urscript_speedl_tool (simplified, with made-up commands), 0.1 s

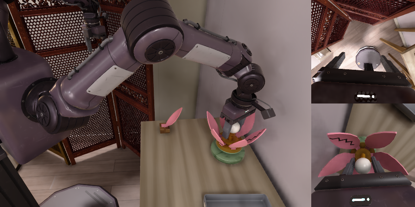R 245 476 515, -4 100 6, -84 0 -54, 50. L -288 340 951, 0 100 0, 80 0 -60, 110. Base. Camera 577, -2 57 82, 100 3 0

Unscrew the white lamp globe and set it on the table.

right: speedl(in_tool([-0.001, -0.001, -0.009, 0.14, 0.01, 2.13]), a=5)
right: rq_move(138)
left: speedl(in_tool([0.000, 0.000, 0.000, 0.00, 0.00, 0.00]), a=5)
left: rq_move(0)
set_base([0.000, 0.000, 0.00])
